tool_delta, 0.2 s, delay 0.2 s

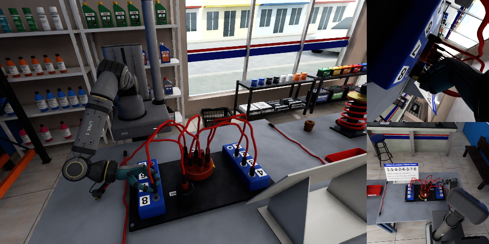R -113 423 369, 78 41 -47, 52 0 86, 10, tips 13 28 104, 17 50 105, 4 50 105. Base. Camera 531, -2 48 88, 100 5 0

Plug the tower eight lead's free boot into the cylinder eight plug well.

R507499502500511503490t502520492i499487495m500492497 B500500500
